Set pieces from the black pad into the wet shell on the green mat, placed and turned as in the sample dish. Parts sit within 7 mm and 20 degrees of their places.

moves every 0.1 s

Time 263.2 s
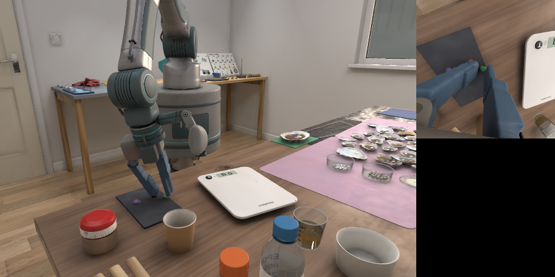C517 R476578397520597514597479509016e468441448

R501498503494456488500
R502499503495465490500
R502499504496474493500
R502499504497482495500
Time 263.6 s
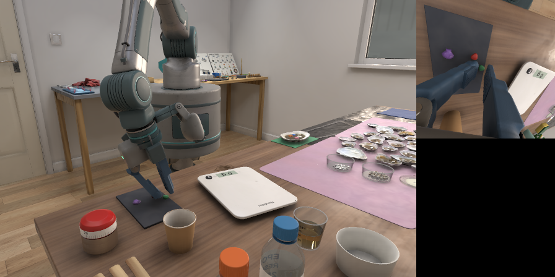C517 R476578398524595518581470550016e466443447

R502500502498491497500
R502502501
R503502500
hold
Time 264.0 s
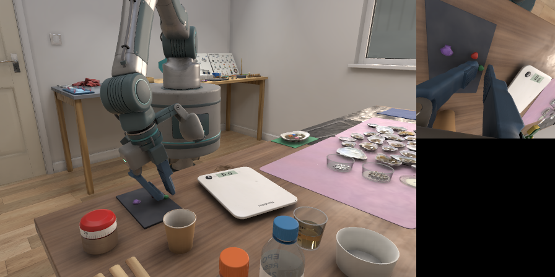C517 R477579398525595518576469557016e466444447

R501499501
hold
hold
hold
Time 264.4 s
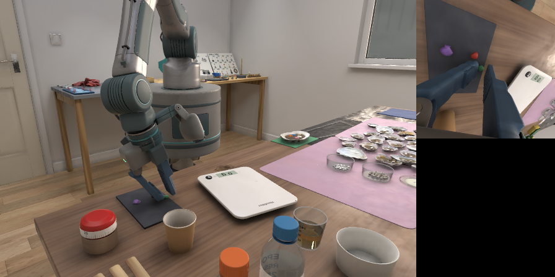C517 R477579398525595518576469557016e466444447

hold
R502501501
R503504501
R503506501
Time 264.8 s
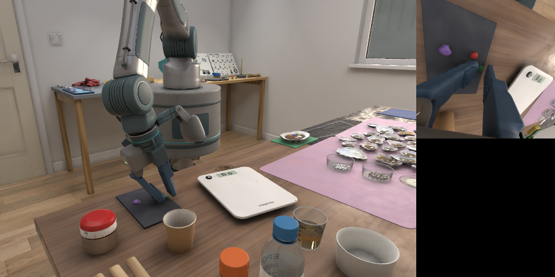C517 R478580398525595518576469556016e466445447

R502505502
R502502503
R503500503
R504499504
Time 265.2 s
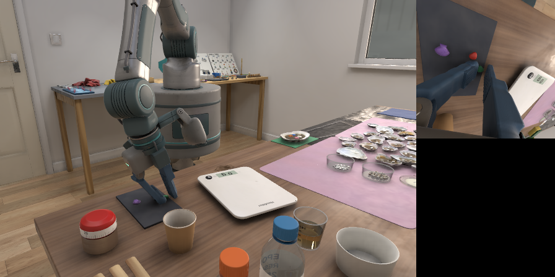C517 R478581398525595518577469556016e467446446

R503499503500500501500
R500500501498500503500
R498500499496500506500
R497500498496500505500
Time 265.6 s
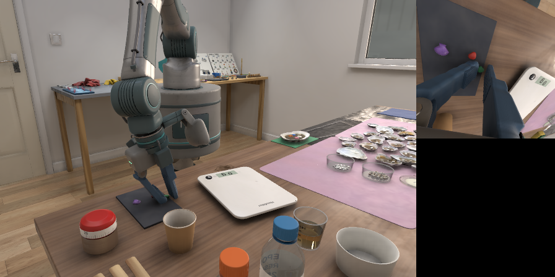C517 R478581398520597515578475557016e468444447

R497499499
hold
hold
R501498501500500500496
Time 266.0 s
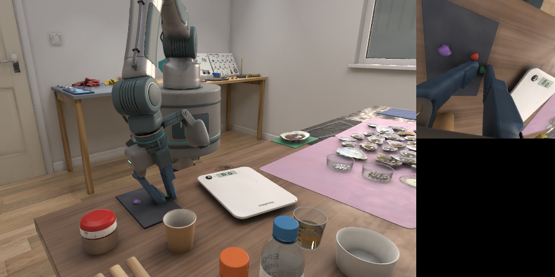C517 R477582398519597514578476558016e468444447

hold
hold
hold
R500499501
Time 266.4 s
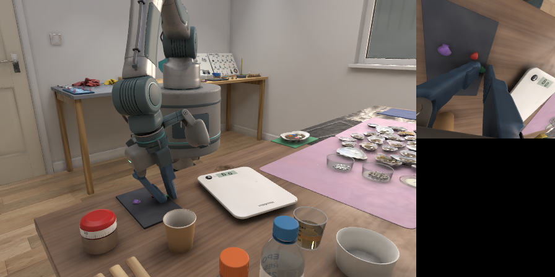C517 R477581398519597514578476558012e469444447

R501501501
R501502501
hold
R501500501
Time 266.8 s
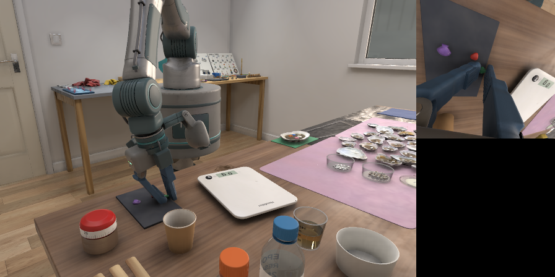C517 R478582398519597514578476558012e469444447

R501501502
R501501502500500500497
R501501502
hold
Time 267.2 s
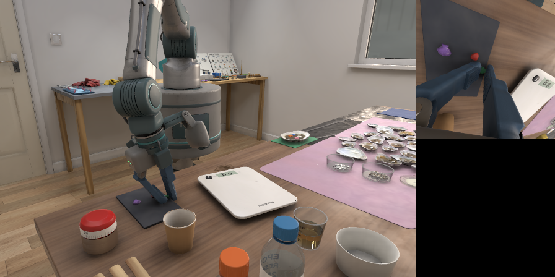C517 R477582398519597514578476558011e469444447

hold
R501500502
R501495502
R501489502
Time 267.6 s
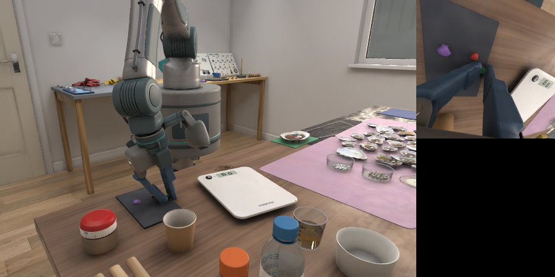C517 R478582398519597514578476558010e469444447

R501483501
R501481501
R501487501
hold
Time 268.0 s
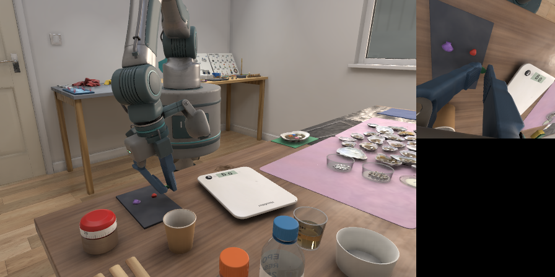C517 R478576398519597514578476558010e469440449

R500499502
hold
hold
hold
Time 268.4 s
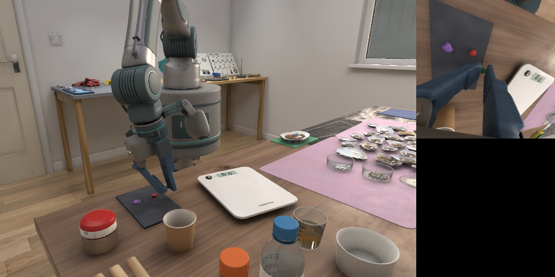C517 R478576398519597514578476558010e469440449

R505495506500499500500
R512492512499498500500
R520486521498495500500
R527483529498490500500
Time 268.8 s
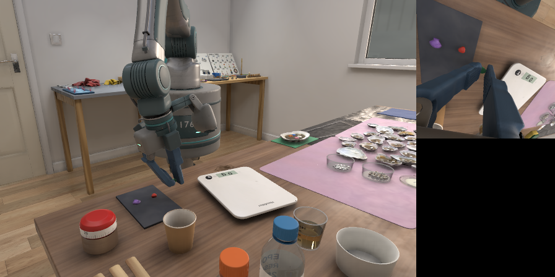C517 R483573403519597514575477562010e471436451

R535480538496479500500
R541480543494468500500
R542481543492459499500
R538484540491454499500
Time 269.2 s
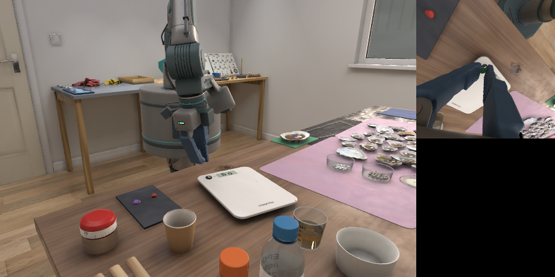C517 R499566419512599511540484591010e483423461

R534488536492451499500
R532490534492451500500
R530492533493451500500
R530493533493451500500
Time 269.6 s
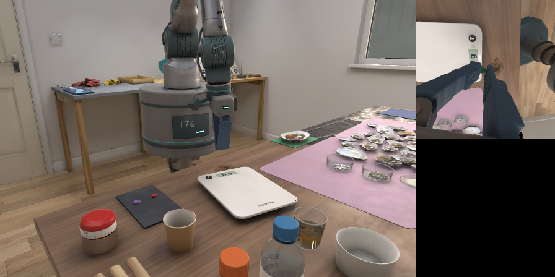C517 R510562431506600507481495598010e493415471

R530494532494451501500
R530495532494451501500
R530496533494451501500
R530496533494452502500
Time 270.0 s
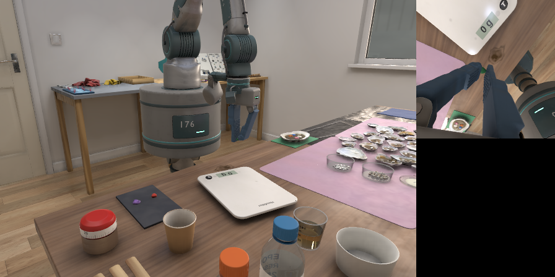C517 R523561444502600500423501563010e503411480

R530497533494452502500
R530499532494452503500
R529500532494451503500
R529501532495451504500
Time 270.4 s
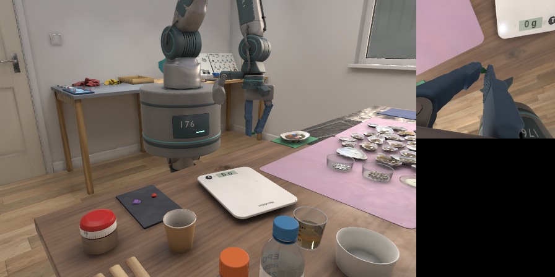C517 R537561458500600490400499491010e513408490

R529501532495451504500
R529502532494452504500
R530503532493452505500
R529504533493452505500
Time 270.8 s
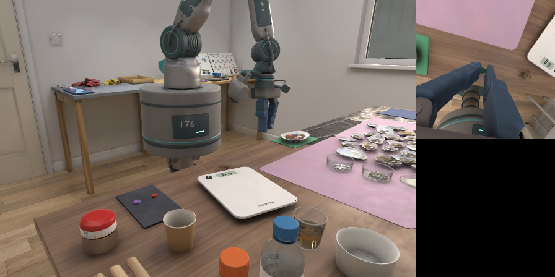C517 R549562471501598482428488431010e522408500

R530505532493452506500
R529505532493452506500
R532506534493451507500
R535508537493452507500
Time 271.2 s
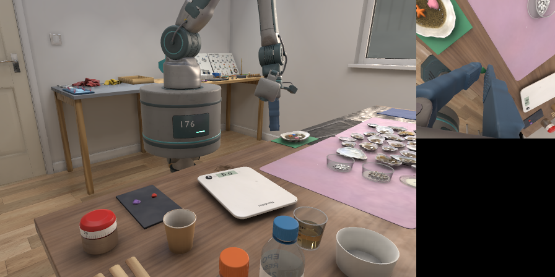C517 R562565484506596474489475404010e532411510

R539511542492456506500
R542513544493463505500
R538514541495474504500
R532512533497484502500
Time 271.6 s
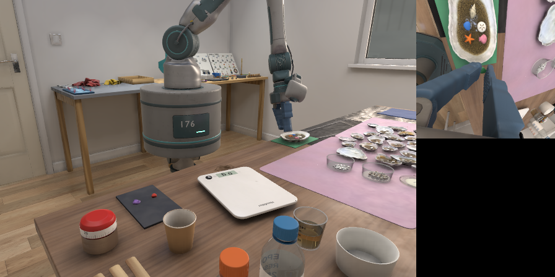C517 R578571501512595470534468412010e544417524

R522509523499493500500
R515506516
R507504507501499500500
R502503502
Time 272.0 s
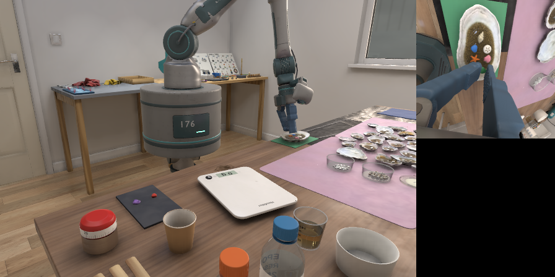C517 R583574506513594470539467414010e549421529

R498502499
R497501499
hold
R499499500
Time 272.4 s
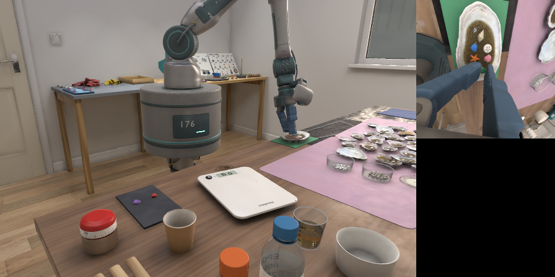C517 R583574506513595470539468414010e550422528

hold
hold
hold
hold
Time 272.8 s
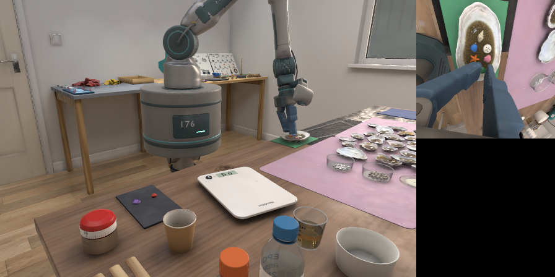C517 R583574506513595470539468414010e550422528

hold
R497499500
hold
R497499500
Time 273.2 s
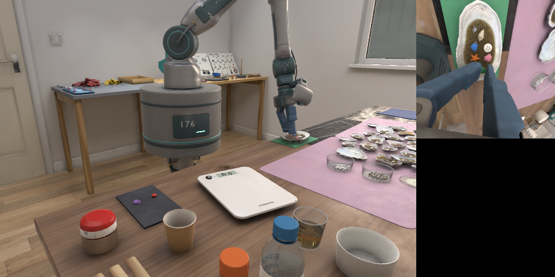C517 R583574506513595470539468414010e550422528

hold
hold
hold
R501501500
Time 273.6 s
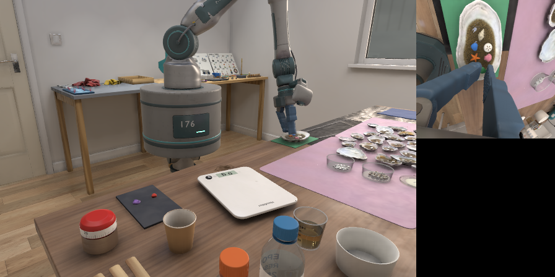C517 R583574506513595470539468414010e550422528

R502503499500500499500
R501505498
R498504497
R497503498
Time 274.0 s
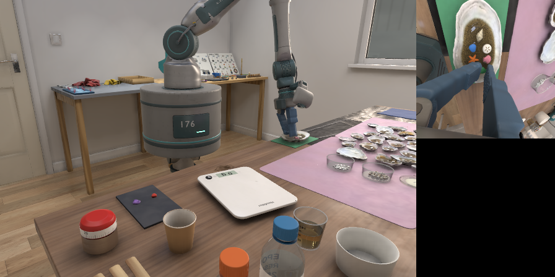C517 R583576505513595470539467414010e551424527

R498502499500500500503
hold
hold
R498499501
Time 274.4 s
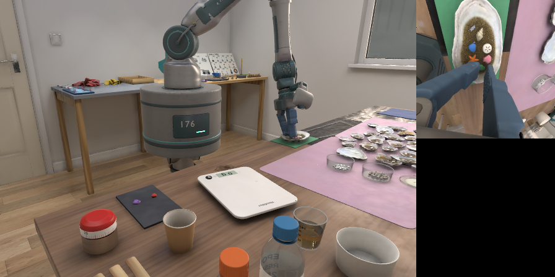C517 R583577504513595470539468414013e551424527

hold
hold
hold
hold
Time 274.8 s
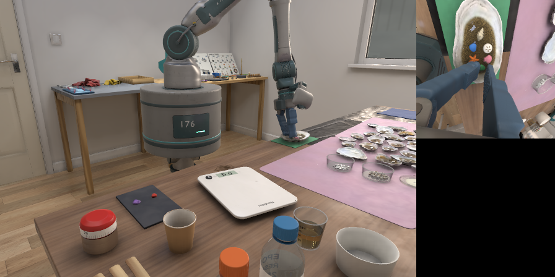C517 R583577505513595470539468414013e551424527

hold
hold
R499497500499500499503
R499493500499500499540
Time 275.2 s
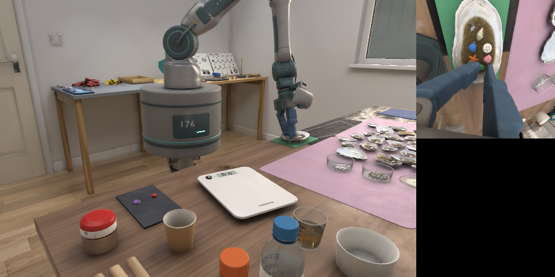C517 R583577504513594470539467414013e551424527

R499487501500500500540
R499480502500500500539
R500471505
R500465508
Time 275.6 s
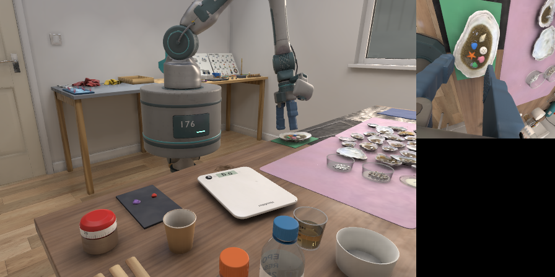C517 R583570505514594470538467414060e546418528

R500469510
R500478510
R500489507
hold
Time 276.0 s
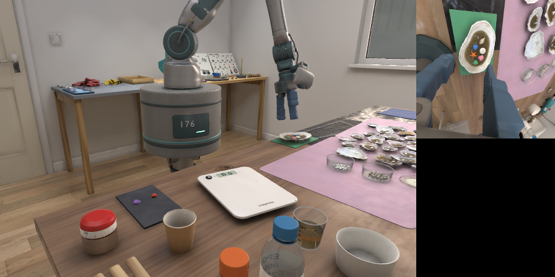C517 R584560509514594470538467414060e539412532

hold
hold
hold
hold
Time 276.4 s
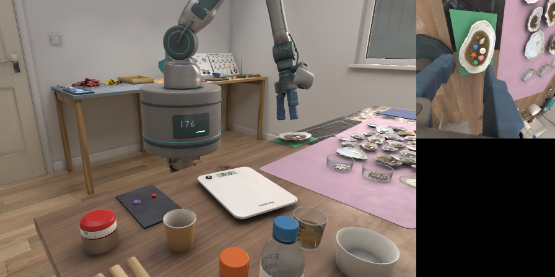C517 R584560509514594470538467414060e539412532

hold
hold
hold
hold
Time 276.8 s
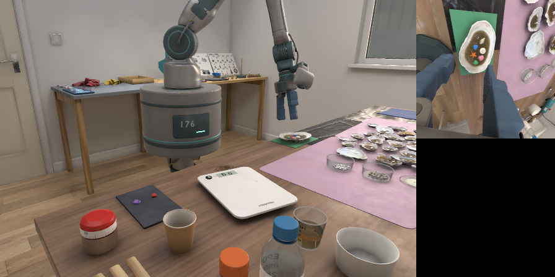C517 R584560509514594470538467414060e539412532

hold
hold
hold
hold
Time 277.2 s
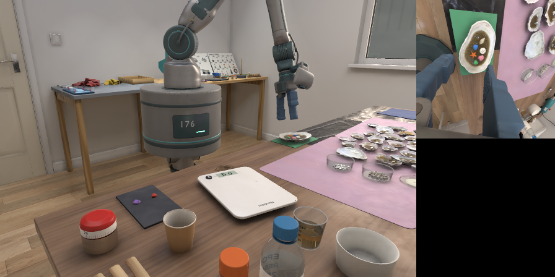C517 R584560509514594470538467414060e539412532

hold
hold
hold
hold
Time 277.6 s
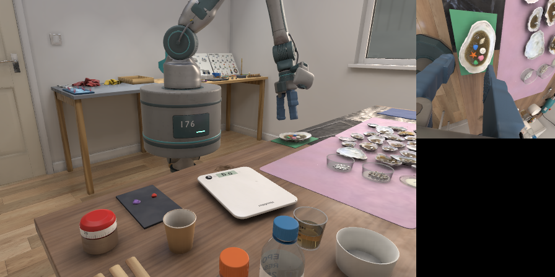C517 R584560509514594470538467414060e539412532

done
